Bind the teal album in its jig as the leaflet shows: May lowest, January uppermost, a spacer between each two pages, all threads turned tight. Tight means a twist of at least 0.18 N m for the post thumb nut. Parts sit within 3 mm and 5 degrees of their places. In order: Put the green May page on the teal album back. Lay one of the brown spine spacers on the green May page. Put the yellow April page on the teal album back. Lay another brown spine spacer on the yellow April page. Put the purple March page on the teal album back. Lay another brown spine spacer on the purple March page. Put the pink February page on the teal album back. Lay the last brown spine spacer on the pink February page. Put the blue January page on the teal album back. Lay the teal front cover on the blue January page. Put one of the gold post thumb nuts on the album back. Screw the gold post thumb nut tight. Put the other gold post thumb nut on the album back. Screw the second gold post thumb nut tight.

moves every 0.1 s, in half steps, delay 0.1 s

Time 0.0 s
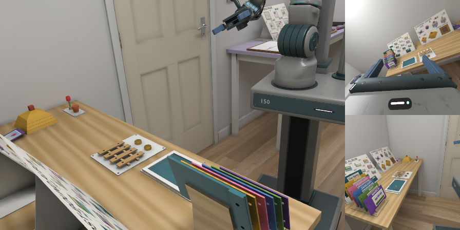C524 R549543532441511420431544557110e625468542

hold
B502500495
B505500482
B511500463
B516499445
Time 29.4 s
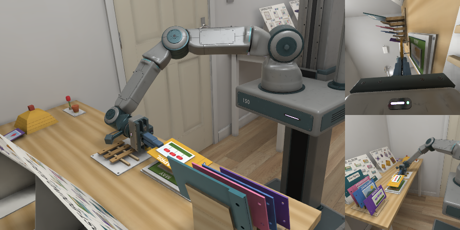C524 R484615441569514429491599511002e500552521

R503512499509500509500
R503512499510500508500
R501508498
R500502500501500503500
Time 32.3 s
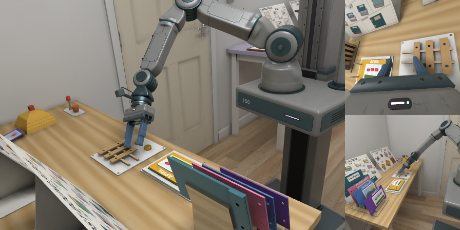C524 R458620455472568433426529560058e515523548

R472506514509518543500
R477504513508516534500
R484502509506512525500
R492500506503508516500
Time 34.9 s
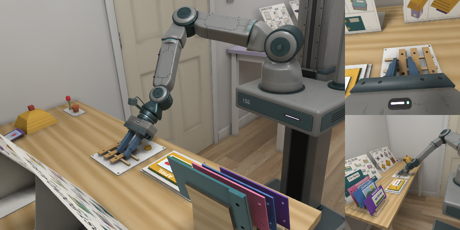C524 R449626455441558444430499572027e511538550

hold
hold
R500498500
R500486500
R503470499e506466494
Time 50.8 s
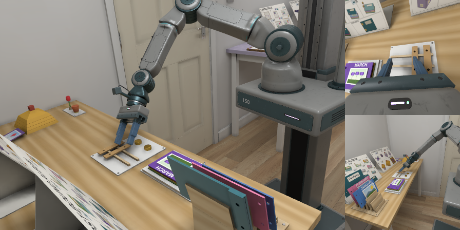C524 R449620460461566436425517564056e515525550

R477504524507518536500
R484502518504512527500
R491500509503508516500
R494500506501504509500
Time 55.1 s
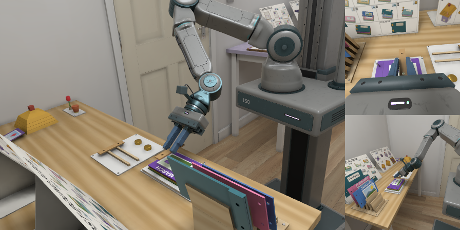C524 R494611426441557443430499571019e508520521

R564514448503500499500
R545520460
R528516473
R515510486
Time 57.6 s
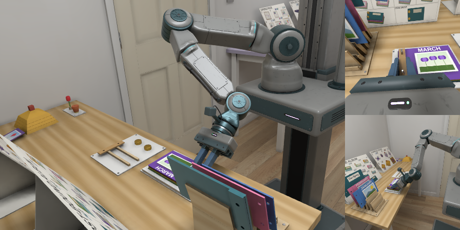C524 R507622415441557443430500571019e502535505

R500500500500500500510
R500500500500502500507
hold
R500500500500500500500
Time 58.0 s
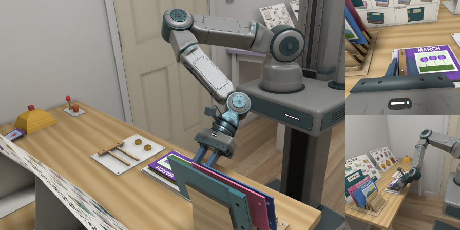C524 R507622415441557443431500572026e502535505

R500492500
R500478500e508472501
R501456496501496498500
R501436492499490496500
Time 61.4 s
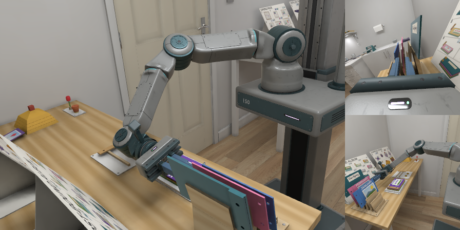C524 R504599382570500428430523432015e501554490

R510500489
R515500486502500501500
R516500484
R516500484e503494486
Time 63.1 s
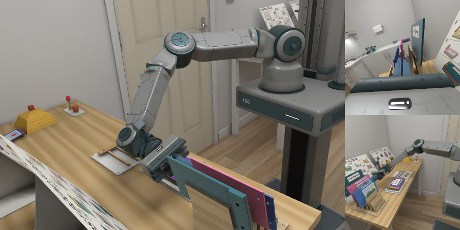C524 R506593378570501428430524433002e501550488

R447414531501500498500
R447414539502500494500e503452522
R449426557511500487500
R456444576520500479500
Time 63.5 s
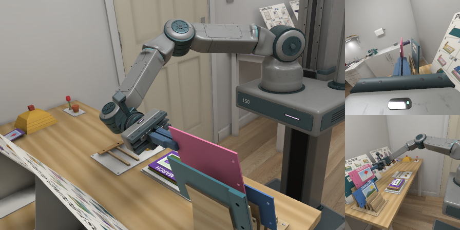C524 R497578385570501428431527433002e502542491

R463474591529500470500
R472504596537500464500e499486567
R481536589542502461500
R487558582542502461500
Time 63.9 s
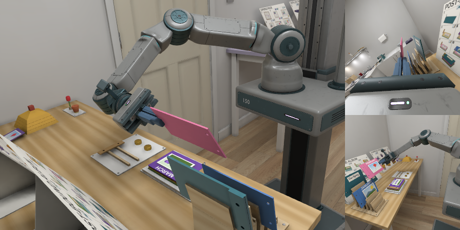C524 R489576405569503427441560446002e502535506

R490570575544502462500e497518546
R490574575546504465500
R490574575546504465500e497524541
R492574573544504464500e496528537
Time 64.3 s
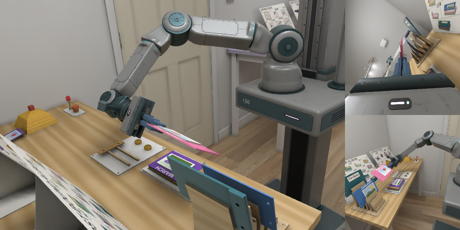C524 R487591421568508427460587472002e501539515

R490576573544502464500e499528529
R488572574543502466500e499532529
R487564565537502470500e498536525
R486552554528502478500e498526512
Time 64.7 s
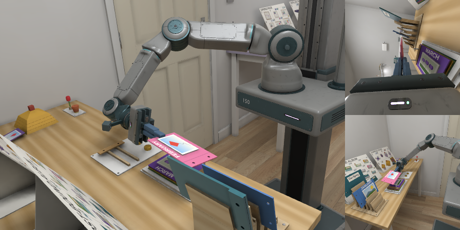C524 R485605436569513429482598500002e500546521

R488538536518502485500
R492524523511500491500
R496512511506500496500
hold
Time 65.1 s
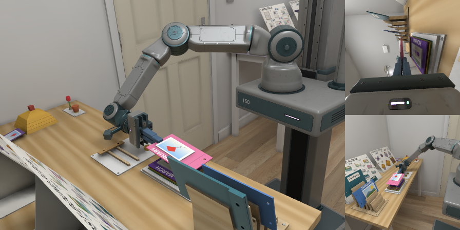C524 R483611442570514430490599510002e500549521

R500500500
hold
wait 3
R501504498
R501510498499500497500
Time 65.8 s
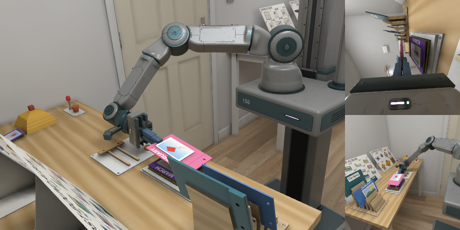C524 R483612441569514429490599510002e500549521

R501514498
R500514500
R502514501
R502514501501500503500
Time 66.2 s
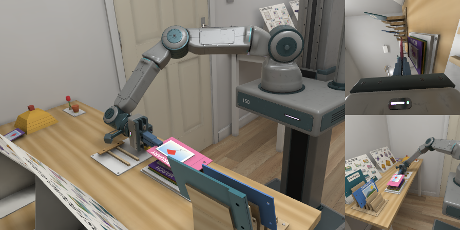C524 R483614441570513429491599510002e500551521

R501512498505502504500
R501508498506502506500e501492504
Re500498506
R500502500
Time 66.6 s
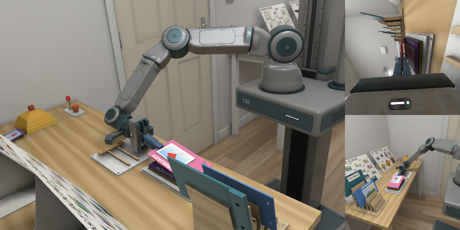C524 R484616441569517429488598513002e500551521

hold
hold
R500498500500500500538
hold
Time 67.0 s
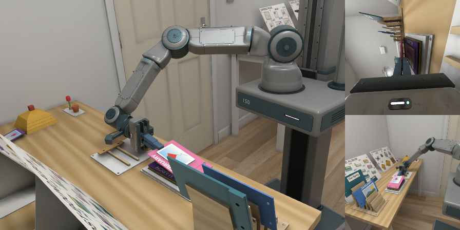C524 R484617441569518429488598513004e500551521

hold
hold
R499500502
R491498509
R479494518
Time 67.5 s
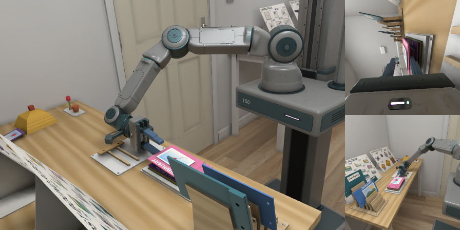C524 R484616441569518429488598513040e500551522

R470476528
R468460533502502507500
R461470533507510523500
R458494532510518539500e515448549
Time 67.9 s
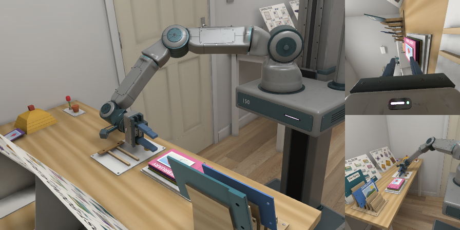C524 R478612446568519429487598514040e500550523

R454512529513522549500e523444558
R453518528512524553500e525442553
R453518527514524553500
R453518527515524551500
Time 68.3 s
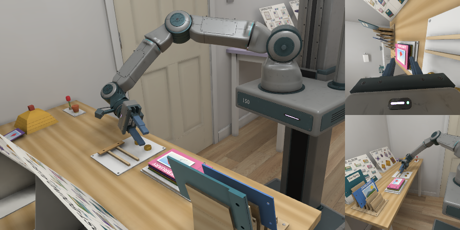C524 R468614453543546423456586526040e506535535

R453516528515524551500
R452516530512524553500
R451514532512524553500
R449514532515524551500
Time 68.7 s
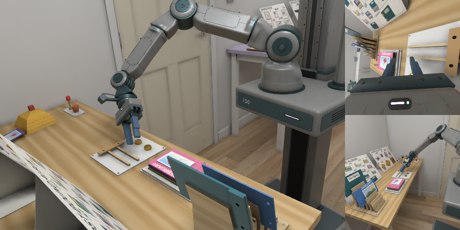C524 R458617459510563423434562543040e512526543

R449512532515524551500
R451512532515524551500
R453510535513524551500
R453510533511524550500
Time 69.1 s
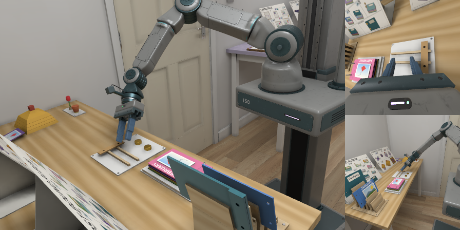C524 R448620465473568431425530559040e516526552

R459508528511522544500
R466504525509518535500
R477500518506512525500
R485502512503508516500
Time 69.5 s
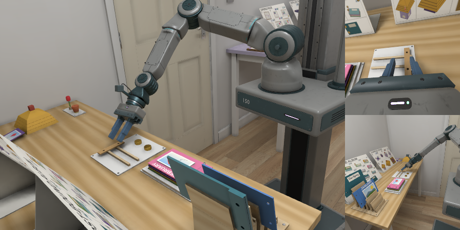C524 R440621470446560441429504570040e517533559

R492502506501504509500
hold
hold
hold
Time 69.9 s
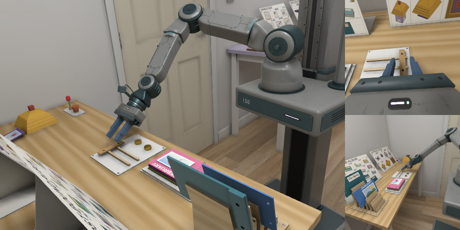C524 R439621471441557443430500572040e518536560

hold
R499502497500500500488
R497506497
R496508494
R494510494
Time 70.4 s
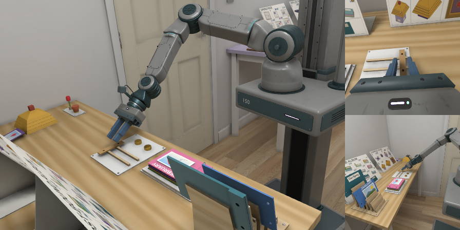C524 R438621471441557443430500572028e517536560

R494510492502500501500
R494512492
R496512494
R495512496
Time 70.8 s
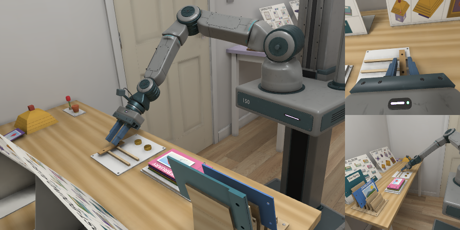C524 R437624469441558443430499572028e515538558

R495512496
R496514494
R497510495
R499504497
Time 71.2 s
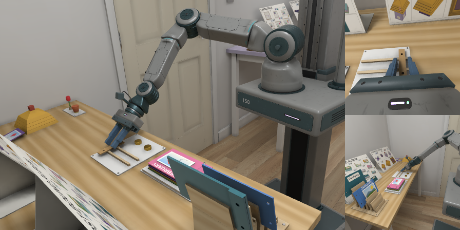C524 R436626469441558443430499572028e515540557

hold
hold
R500500500500500500472
hold
hold
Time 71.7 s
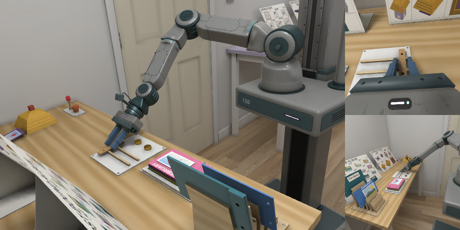C524 R436627468441558443430499572019e514541557

hold
R500492500
R500478500
R505456497
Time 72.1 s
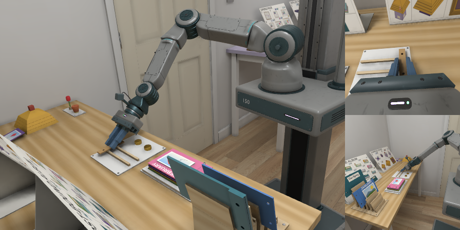C524 R436625469441558443430499572019e515539557

R511432493
R528430480
R556452458e510442482
R579478440e503464480
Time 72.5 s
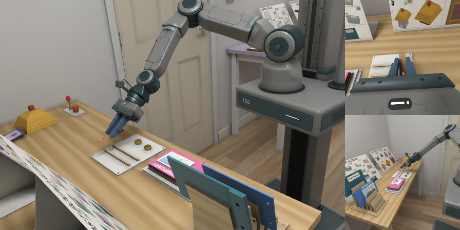C524 R440614466441558444430499572019e517529556

R587492434e496480480
R589496437e492486474
R589498437e487490468
R587498434e483494463
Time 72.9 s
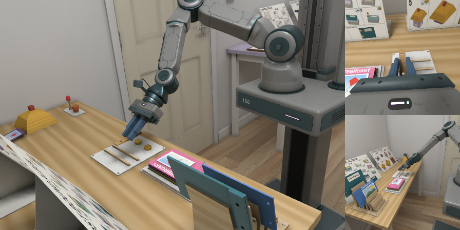C524 R460611451441557443430499572019e516523550

R587498434e480498458
R589498437e479500451
R589498435e476502446
R589498435e475506437
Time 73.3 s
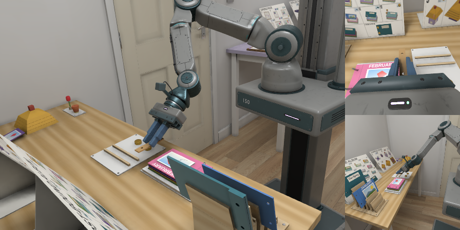C524 R478611438441557443430499572019e511523540

R589498435501500498500e474508432
R587500436e474514422
R585502436e474516415
R577508439e476522414
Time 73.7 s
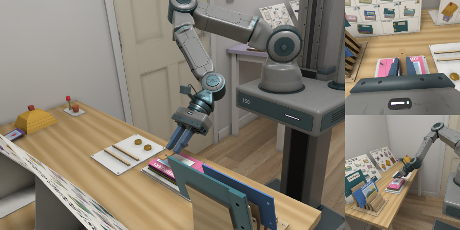C524 R496610425441558443430499572019e506525525

R562516447e480530422
R543518460e485530438
R528516473e491524457
R515510486e496514475
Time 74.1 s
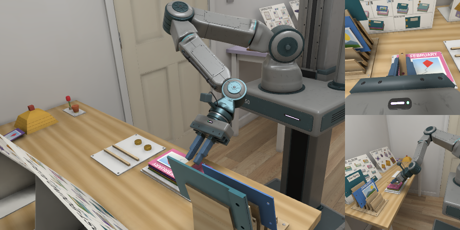C524 R506614416441558443430499572019e503531511

R506504494
hold
hold
R500500500
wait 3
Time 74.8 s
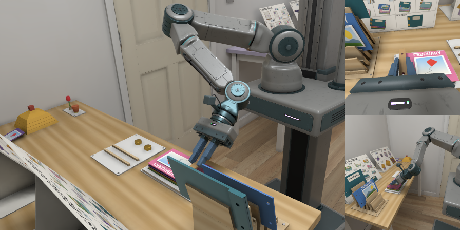C524 R507614415441558443430499572019e503532510

R502504501
R502508501
R502512501
R500512500
R500516500
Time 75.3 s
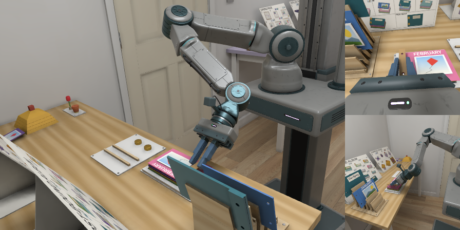C524 R507616415441558443430499572019e502533510

R500518500
R500518500
R500518500
hold
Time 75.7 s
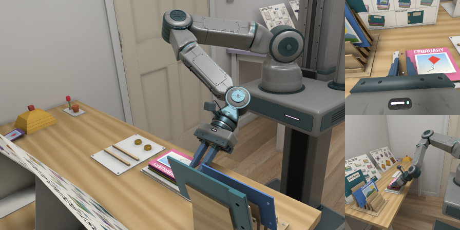C524 R507619415441558443430499572019e501537509

hold
hold
R500500500500500500510
R500500500500500500507
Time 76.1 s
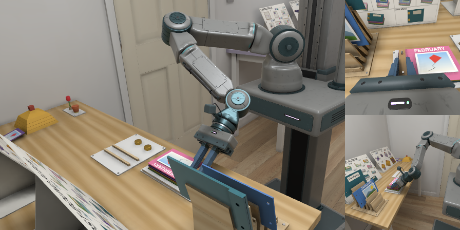C524 R507620415441558443430499572021e501538509

hold
hold
R500498500
R500486500
R500472500498498499500e508470507
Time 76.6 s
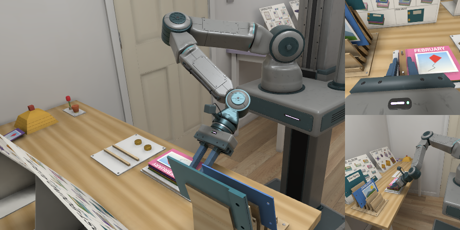C524 R507620415441558443430499572026e501537509

R502452494499490497500
R501444485498480493500
R500460475496466488500
R500482468492454485500
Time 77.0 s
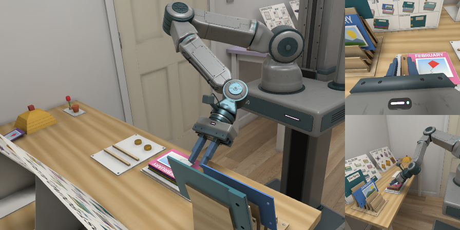C524 R507611413449559437424502565026e504527516

R501496465493448483500e508492551
R501496465493446483500e507492536
R503496465491444484500e502506520
R503496467487446483500
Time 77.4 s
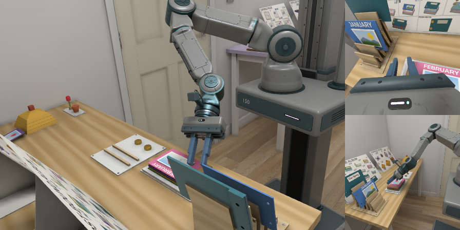C524 R508610406481560422407514533026e506526524

R503494467484446484500
R503492467482448485500
R502492469477450486500
R501492471473452485500
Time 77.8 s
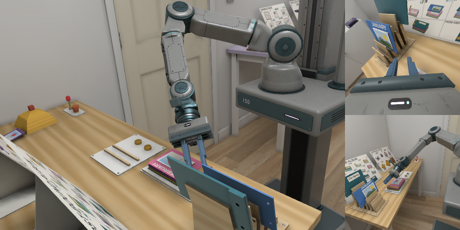C524 R508608399518550416404526495026e503536524

R501490471469454485500e480596478
R501488471465458484500e484584461
R503490473463462485500e488552435
R500488475461464485500e494522411
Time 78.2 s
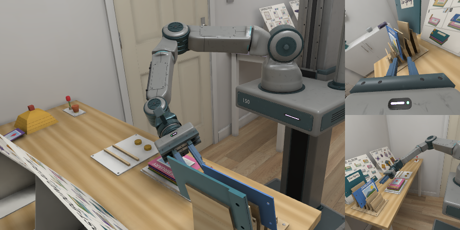C524 R508607394546531417412531463026e500549519

R499486477464470488500e498512406
R500488481472476490500e503506417
R501492490479484493500e503508435
R500494494487490496500e504502457
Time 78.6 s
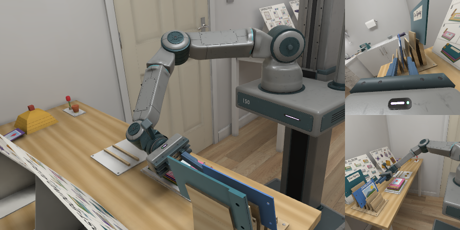C524 R508605390565507425426526438026e499553501

R501498496495494496500
R501498498
hold
hold
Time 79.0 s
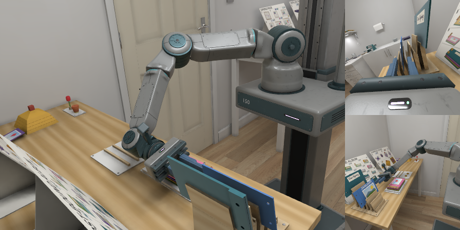C524 R508604389569501428430525433026e500553495

hold
R503500497498500499489
R506500496
R509500492
R509500492
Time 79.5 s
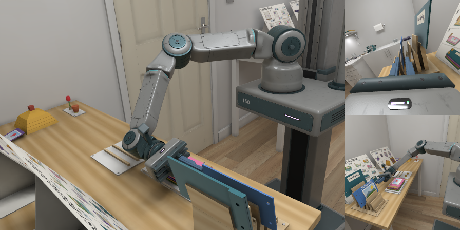C524 R508604388569500428430524433015e500554495

R509500491
R509500491
R513500487
R513500485e502494482
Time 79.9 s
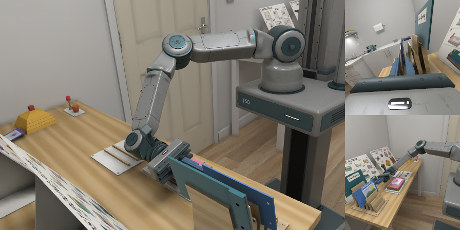C524 R511604386569500428430524433015e500554494

R516500482500498500500e504494482
R516500484
R509500491
hold
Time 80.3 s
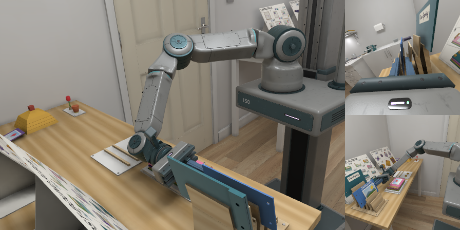C524 R514604383570500429431524432015e500554491

hold
R500500500
R500500500500500500485
hold
hold
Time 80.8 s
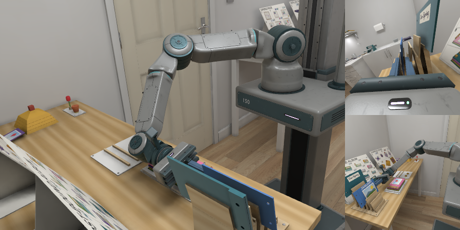C524 R514604383570500429431524432007e500554491

hold
R500498500
R497486501
R493470502
R481448513503502499500
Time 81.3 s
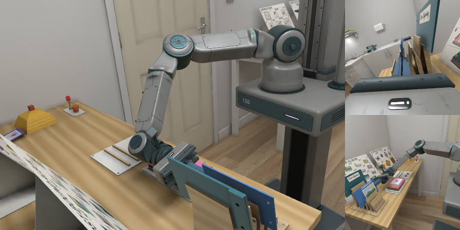C524 R514602383570500429431524432002e500552492

R474434527506500496500
R475436557513500485500e502438543
R479452582523500476500e504438556
R478476596532502468500e505448561
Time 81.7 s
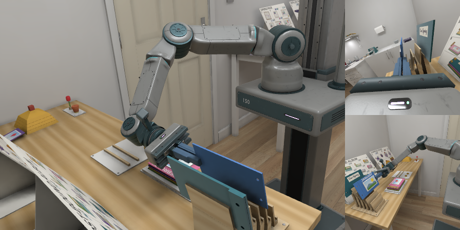C524 R509592388570501428431531434002e501543497

R473498594537502464500e503472560
R466518583540502463500e500494551
R458532575542502463500e497514546
R457538572544502464500e498516537
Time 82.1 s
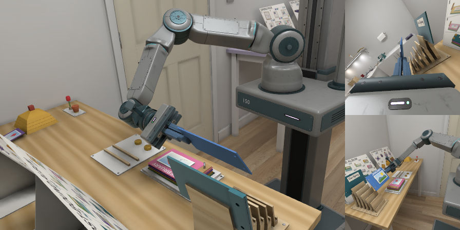C524 R503591409568503427443565450002e501537512

R457540572544504464500e497518533
R458538570544504464500e498518531
R458538570544504464500e498524531
R458540570543504466500e497526527
